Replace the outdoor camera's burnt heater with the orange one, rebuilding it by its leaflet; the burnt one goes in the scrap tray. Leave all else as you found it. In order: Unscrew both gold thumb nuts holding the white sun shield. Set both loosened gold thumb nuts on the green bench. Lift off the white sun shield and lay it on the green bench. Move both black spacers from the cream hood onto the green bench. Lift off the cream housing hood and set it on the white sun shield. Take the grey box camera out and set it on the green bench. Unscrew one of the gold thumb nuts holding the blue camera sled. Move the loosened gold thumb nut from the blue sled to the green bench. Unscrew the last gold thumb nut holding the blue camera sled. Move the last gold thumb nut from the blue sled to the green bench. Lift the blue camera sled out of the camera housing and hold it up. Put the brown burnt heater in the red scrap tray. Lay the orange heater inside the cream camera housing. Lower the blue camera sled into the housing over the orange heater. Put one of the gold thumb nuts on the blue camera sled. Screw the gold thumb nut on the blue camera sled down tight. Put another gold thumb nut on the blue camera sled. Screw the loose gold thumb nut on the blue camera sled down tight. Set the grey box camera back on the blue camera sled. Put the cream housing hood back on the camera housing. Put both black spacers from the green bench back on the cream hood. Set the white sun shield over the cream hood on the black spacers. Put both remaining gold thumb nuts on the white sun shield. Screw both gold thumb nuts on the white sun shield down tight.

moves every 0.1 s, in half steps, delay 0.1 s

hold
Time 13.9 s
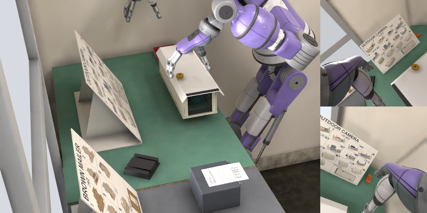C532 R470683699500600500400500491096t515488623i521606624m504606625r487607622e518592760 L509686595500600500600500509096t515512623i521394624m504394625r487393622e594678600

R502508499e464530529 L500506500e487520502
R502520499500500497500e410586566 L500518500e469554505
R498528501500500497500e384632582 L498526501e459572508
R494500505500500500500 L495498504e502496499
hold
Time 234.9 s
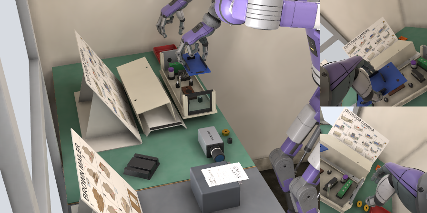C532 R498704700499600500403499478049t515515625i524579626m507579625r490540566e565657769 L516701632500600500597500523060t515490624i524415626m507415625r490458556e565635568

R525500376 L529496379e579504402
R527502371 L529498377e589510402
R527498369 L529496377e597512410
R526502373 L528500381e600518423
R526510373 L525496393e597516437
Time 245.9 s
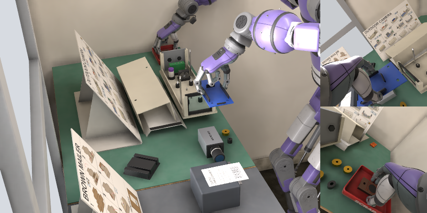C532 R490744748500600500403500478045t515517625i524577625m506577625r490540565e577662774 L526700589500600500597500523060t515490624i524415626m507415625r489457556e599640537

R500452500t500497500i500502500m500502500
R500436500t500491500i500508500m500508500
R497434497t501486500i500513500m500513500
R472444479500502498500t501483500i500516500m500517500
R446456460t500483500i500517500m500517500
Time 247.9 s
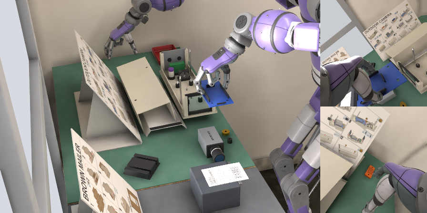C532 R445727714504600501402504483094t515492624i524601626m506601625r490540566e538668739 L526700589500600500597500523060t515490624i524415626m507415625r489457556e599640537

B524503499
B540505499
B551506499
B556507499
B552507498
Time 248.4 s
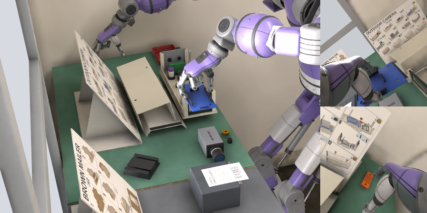C532 R423728706504600501402504483094t515492624i524601626m506601625r490540566e519668732 L504700581500600500597500522060t515490624i524415626m507415625r489457556e580640530

B540505498
B525503499
hold
hold
hold
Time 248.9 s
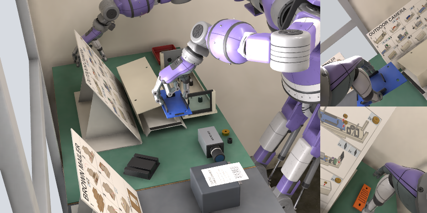C532 R416727704504600501401504483094t515492624i524601626m506601625r490540566e508668728 L496700579500600500598500522060t515490624i524415626m507415625r489457556e568640526

hold
hold
hold
hold
hold
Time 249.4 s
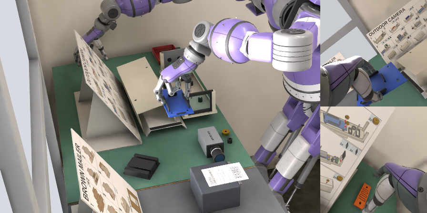C532 R416727704504600501401504483094t515492624i524601626m506601625r490540566e509668728 L496700579500600500598500522060t515490624i524415626m507415625r489457556e569640526

R500522502500500502500
R498548501499500504500
R497564503499500504500
R495564503499500504500
R497558503499500504500
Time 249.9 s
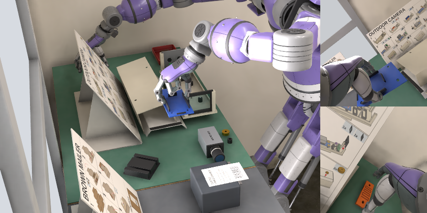C532 R415739705501600500401501483094t515492624i524601626m506602625r490540566e509674726 L496700579500600500598500522060t515490624i524415626m507415625r489457556e569640526

R498546500
R500534502
R500524500
R500512500
hold
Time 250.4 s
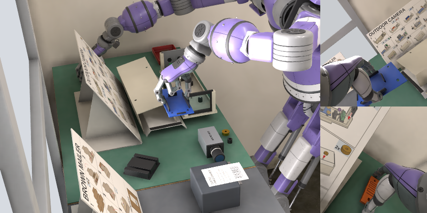C532 R415747705500600500401500483094t515492624i524601626m506601625r490540566e508678723 L496700579500600500598500522060t515490624i524415626m507415625r489457556e569640526

hold
Rt500503500i500498500m500497500
Rt500505500i500495500m500495500
Rt500505500m500495500
Rt500505500i500496500m500495500
Rt500505500i500496500m500495500
Rt500505500i500496500m500495500
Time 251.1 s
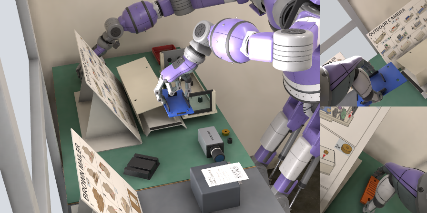C532 R415747705500600500401500483082t515498624i524595626m506595625r490540566e508678723 L496700579500600500598500522060t515490624i524415626m507415625r489457556e569640526

Rt500503500i500501500m500499500
Rt500508501i500499500m500498500r500500499
Rt500512501i500496501m500496500r500500497
Rt500512501i499494501m500494500
Rt500512501i499493501m500492500r500500497
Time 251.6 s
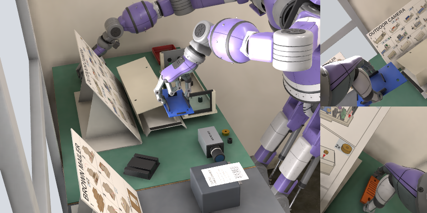C532 R415747705500600500401500483080t515500624i524595626m506595625r490540563e508678723 L496700579500600500598500522060t515490624i524415626m507415625r489457556e569640526

Rt500512501r500500497
hold
Rt500513501m500493500r500500497
hold
Rr500501497
hold
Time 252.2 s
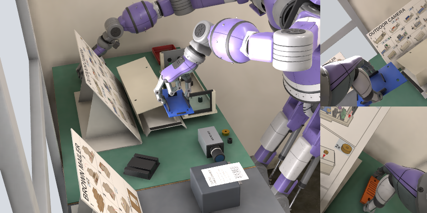C532 R415747705500600500401500483080t515500625i523595626m506595625r490540559e508678723 L496700579500600500598500522060t515490624i524415626m507415625r489457556e569640526

R500490500
R500478500r500501499
R500462502
R500454500
R500464500r500501499
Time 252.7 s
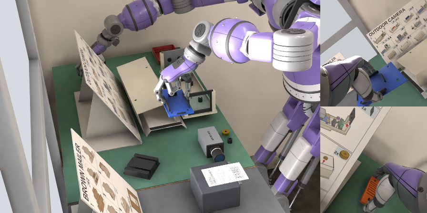C532 R415740705500600500401500483080t515500625i523595626m506595625r490542557e509675726 L496700579500600500598500522060t515490624i524415626m507415625r489457556e569640526

hold
hold
hold
hold
R500478498
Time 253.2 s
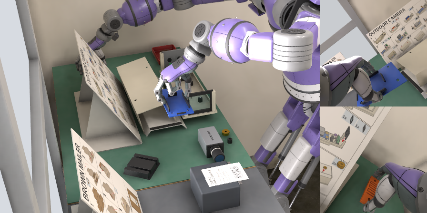C532 R415738705500600500401500483080t515500625i523595626m506595625r490543556e509674727 L496700579500600500598500522060t515490624i524415626m507415625r489457556e569640526

R500458500e501474513
R500446500
R500448500
R500468500
hold
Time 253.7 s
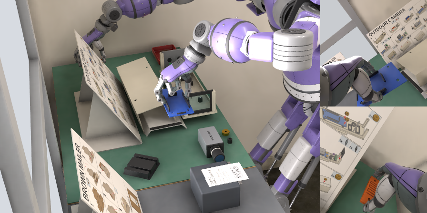C532 R415727705500600500401500483080t515500625i523595626m506595625r490543556e509669729 L496700579500600500598500522060t515490624i524415626m507415625r489457556e569640526

hold
hold
B496500500
B484500500
B467500500
B453501501
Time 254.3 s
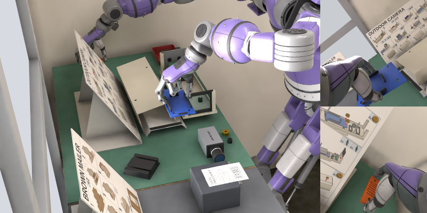C532 R422728706501600500401501483080t515500625i523595626m506595625r490543556e515669731 L503700580500600500598499522060t515490624i524415626m507415625r489457556e575640528

B446501501
B447501501
B454501500
B468500500
R496502499 B485500500
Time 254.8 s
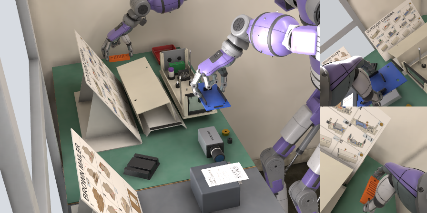C532 R446727711500600500401500483080t515500625i523595626m506595625r490543556e539669736 L528699586499600500598501522060t515490624i524415626m507415625r489457556e599640533

hold
hold
hold
hold
hold
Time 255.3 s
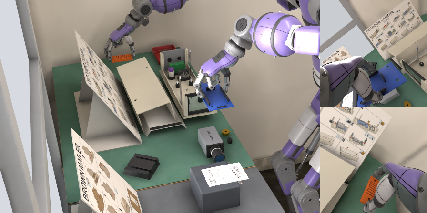C532 R445727711500600500401500483080t515500625i523595626m506595625r490543556e539669736 L526700585500600500597500522060t515490624i524415626m507415625r489457556e599640533

hold
hold
hold
hold
R502472500500490500500
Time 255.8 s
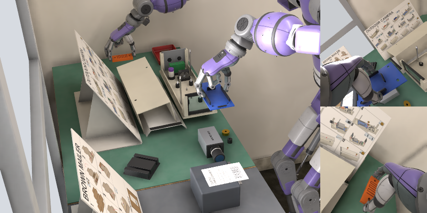C532 R445727711500600500401500483080t515500625i523595626m506595625r490543556e540669736 L527700585500600500598500522060t515490624i524415626m507415625r489457556e600640533

R500444500500480500500
R502412500498468500500
R516404502498458500500
R551424502498452500500
R586458493500448500500
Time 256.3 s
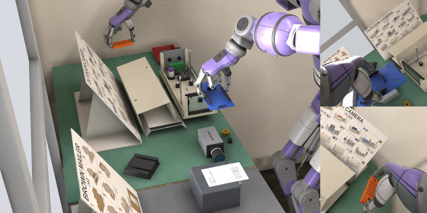C532 R449708711500600499411500454080t515500625i523595626m506595625r490543556e542663741 L527700585500600500598500522060t515490624i524415626m507415625r489457556e600640533

R597488463500450500500e547498562
R589498428498452500500e530498538
R584502405499454498500
R580504402499454498500
R583502400499454498500
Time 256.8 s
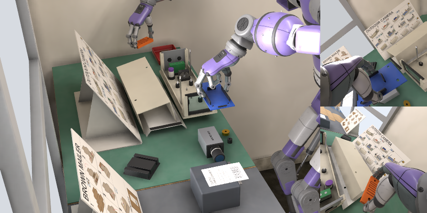C532 R474706692500600499442499419080t515500625i523595626m506595625r490543556e549663750 L527700585500600500597500522060t515490624i524415626m507415625r489457556e600640533

R580502402499454498500
R578500403499454498500i501494501m499493500
R580502402499454498500e484504480
R581502400499454498500e479502475
R578500405498454500500e475504467
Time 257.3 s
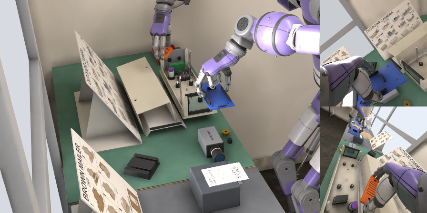C532 R492706669501600499474499403080t515500625i524595626m506595625r490543556e546664747 L527700585500600500598500522060t515490624i524415626m507415625r489457556e600639533

R580506404499452498500e472514461
R572512410498454500500e472514454
R555546431499458498500
R537576455498462500500
R517586481498470500500
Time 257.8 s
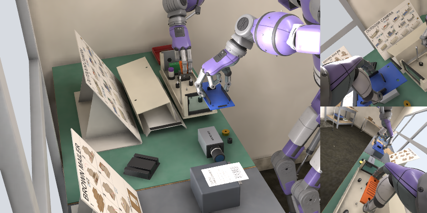C532 R509715649502600499514498401080t515500625i524595626m506595625r490543556e540670736 L527700585500600500597500522060t515490624i524415626m507415625r489457556e600639533

R505574495498480500500
R500554500500490500500
R500538500
R500530500
R500528502
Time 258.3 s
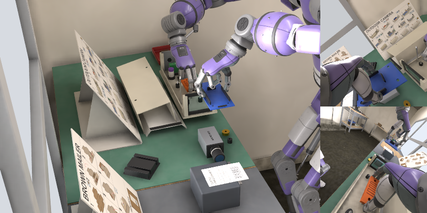C532 R509730648502600498524498403080t515500625i524594626m506595625r490543556e540677733 L527700585500600500598500522060t515490624i524415626m507415625r489457556e600639533

R500518502
R500506500
hold
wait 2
R500502500i499494501m500493500
R500506502502500499500
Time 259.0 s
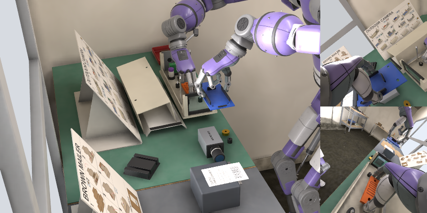C532 R509732649502600498523498403080t515500625i524595626m506595625r490543556e541678733 L527700585500600500597500522060t515490624i524415626m507415625r489457556e600639533

R500510502505502497500e495494495
R500510500
R498510500
R500510500
R500510500
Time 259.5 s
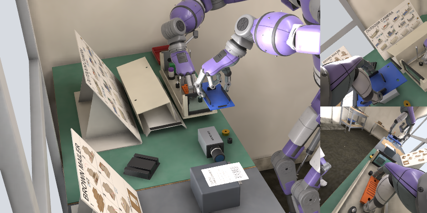C532 R509734649504600501522500403080t515500625i524595626m506595625r490543556e540678732 L527700585500600500597500522060t515490624i524415626m507415625r489457556e600639533

R500510500
R500508500
R500504500
hold
hold
hold
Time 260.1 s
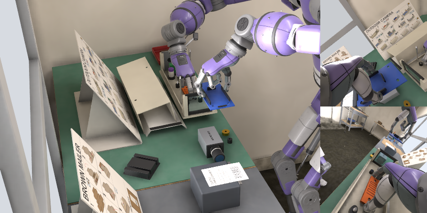C532 R509736649504600500522500403080t515500625i524595626m506595625r490543556e540679731 L527700585500600500597500522060t515490624i524415626m507415625r489457556e600639533

Rt500506500i500497500m500497500
Rt499500500i500499500m500499500
Rt500499500i500501500m500501500
Rt500499500i500502500m500502500
R500500500t500499500i500503500m500503500
Rt500498500i500503500m500503500
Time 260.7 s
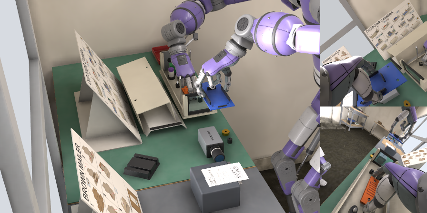C532 R509736649504600500523500403085t515498624i524598626m506597625r490543556e540679731 L527700585500600500597500522060t515490624i524415626m507415625r489457556e600639533

Rt500496500m500504500
Rt500496500i500501500r500498504
Ri500501500m500502500r500499505
Ri500502500m500501500r500499506
Rt500499500r500499506
hold
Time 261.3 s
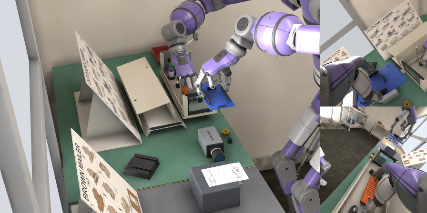C532 R509736649504600500523500403093t515493624i524601626m506601625r490541562e540679731 L527700585500600500597500522060t515490624i524415626m507415625r489457556e600639533

Rr500499503
hold
R500488500r500500501
R500466500
R500442500500506500500t501506500i500497500m500495500
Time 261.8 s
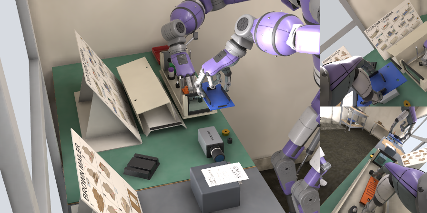C532 R509731649504600500522500403094t515492624i524601626m506601625r490540566e540678732 L527700585500600500597500522060t515490624i524415626m507415625r489457556e600639533

R500426500500516500500t501512500i500492500m500489500
R499412506500530500500t500512500i500491499m500488500 L497500514
R497398514500542500500t500511500i500491499m500488500e509446541 L492502541
R493408537502550500500t500512500i500490500m500488500 L485504573
R486434567502552500500t500513500i500488500m500488500 L479504598e411480557
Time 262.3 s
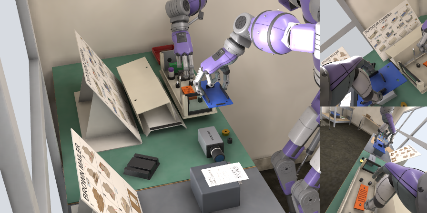C532 R508709654503600500489501401058t515511625i524586626m506582626r490540566e542667740 L525701595500600500597500522059t515490624i524415626m507415625r489457556e592639537

R480464594500552500500t500511500i500488500m500489500 L474504611e403480574
R476486611500550500500t500503500i500490500m500495500 L475506617e402488586
R475498617500548500500t500502500i500495500m500497500 L475506615e411494592
R474500619500546502500t500499500i500499500 L476506613500500502500e420494598
R474500619501546502500t500504499i500498499m500496499r500500499 L476504613e429498601
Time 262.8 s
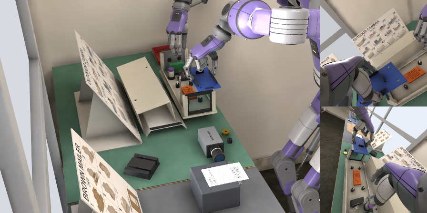C532 R502706683501600499447500415041t515518625i524575626m506574625r490540566e559661759 L518702625500600499597501522059t515490624i524415626m507415625r489457556e568635559

R476504620502548500500t500501500i500499500m500499500r500500501 L475508615e438508600
R474506619502550500500t500503500i500498500m500499500r500499500 L476512613e447508605
R476514613502550500500t500501500i500500501m500501500r500500501 L479522600
R481538592502550500500 L483542572t501488500i499506500
R487572563502548500500 L490570533
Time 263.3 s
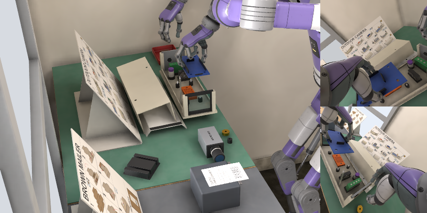C532 R496711711501600499416501446037t515521624i524573626m506573625r490540566e574658769 L512709650500600499597501522060t515490625i524415626m507415625r489457556e555639583

R492600535501544502500i500500499 L492582506
R497616514501540502500t500499500 L487574493e492538508
R500610500500534502500 L485554494e494528507
R501592496500528500500 L488542497e495528505
R501562496500520500500 L494528499e497520503
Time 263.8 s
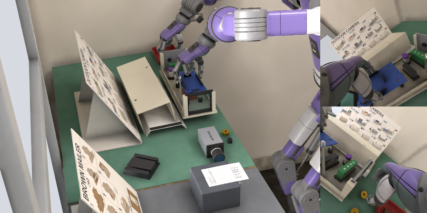C532 R495735714500600499404500473038t515520624i524573625m506573625r490540567e573664768 L510724649499600500597501522060t516490625i523415626m506415625r489457556e553649586

R500528498 L499514498
hold
hold
hold
hold
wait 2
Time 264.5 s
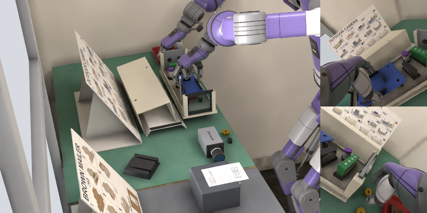C532 R495739713500600500403500477038t515520624i524573625m506573625r490540567e572665767 L509726649499600500597501522060t516490625i523415626m506415625r489457556e553650586

L498502500
L496506499
L498510500500500498500
L498510500
L500510500
L500510500
